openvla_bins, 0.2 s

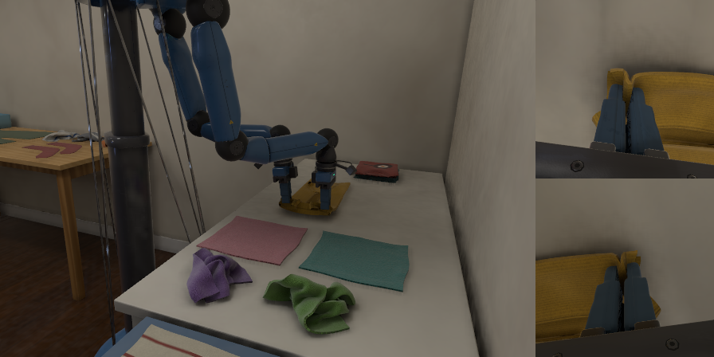R 196 90 1285, 2 96 26, -36 25 -90, 8. L 67 72 1333, 12 97 22, 36 -25 90, 8. Base. Camera 1287, 2 -96 -28

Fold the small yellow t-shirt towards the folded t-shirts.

130 113 129 128 128 128 18 130 114 129 128 128 128 19 128 128 128
